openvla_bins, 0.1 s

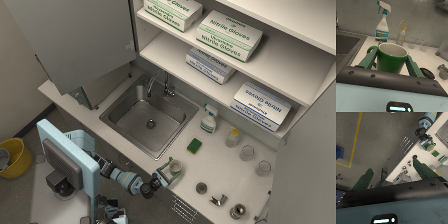R -132 446 923, 17 48 86, -14 -85 50, 110. L 35 337 1587, 75 -56 35, 66 65 -38, 77. Camera 2547, 1 -51 -86

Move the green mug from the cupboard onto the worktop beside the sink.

128 128 128 128 128 128 255 128 129 129 128 128 128 156
